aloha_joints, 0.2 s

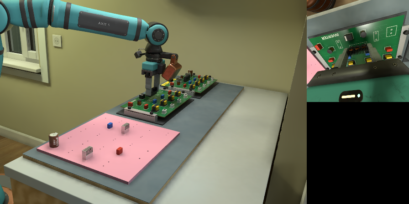R joints -32 8 91 0 81 41, 636 365 72, 0 0 -100, 15 99 0, 57. Camera 975 -674 409, -29 90 -33, 95 32 5
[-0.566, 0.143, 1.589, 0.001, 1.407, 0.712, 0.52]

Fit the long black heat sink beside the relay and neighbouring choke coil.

[-0.565, 0.146, 1.602, 0.001, 1.391, 0.711, 0.43]
